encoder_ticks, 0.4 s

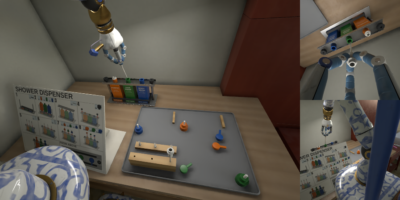R joints -22 30 -40 96 32 47 -65, 602 -55 267, 29 1 -96, 78 58 24, 9, tips 0 -9 147, 14 8 146, -11 7 146. Torso joints 574. Base. Camera 77 -324 538, 71 21 -68, 20 -98 -9
1794,2394,1595,3136,2408,2586,1304,9,0,-9,147,14,8,146,-11,7,146,574,0,0,2048

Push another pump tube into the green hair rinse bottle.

1801,2419,1598,3113,2406,2600,1311,0,0,-1,143,3,2,141,0,0,140,574,0,0,2048
